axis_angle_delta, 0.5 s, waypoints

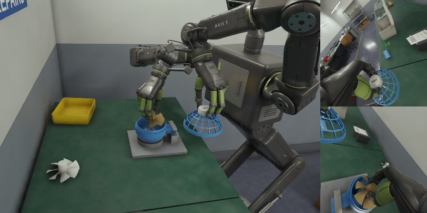R 389 -64 931, 0 0 -100, 87 48 0, 19, tips 16 28 124, 24 62 125, 6 62 125, -10 43 56, -22 41 51. L 311 138 1040, 0 0 -100, 11 -99 0, 33, tips 15 -23 124, 24 -71 126, 6 -71 125, -10 -43 56, -22 -42 51. Camera 755 671 1381, -43 -78 -45, -89 45 6

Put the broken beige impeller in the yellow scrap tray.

right position: 4.6 -6.7 2.4; rotation: 0.02 0.06 -1.00 8.6; gripper: 0.7; thumb: -0.1 0.8 -0.2; index: -0.2 -0.3 -0.1; middle: 0.0 -0.1 0.0; ring: 0.0 -0.2 0.9; little: 0.1 -0.2 0.8
left position: 0.1 0.0 0.0; rotation: -0.12 0.99 0.11 0.1; gripper: 1.9; thumb: 0.2 -2.3 -0.6; index: -0.2 1.2 -0.3; middle: 0.0 1.1 -0.4; ring: 0.0 0.0 0.0; little: 0.0 0.0 0.0
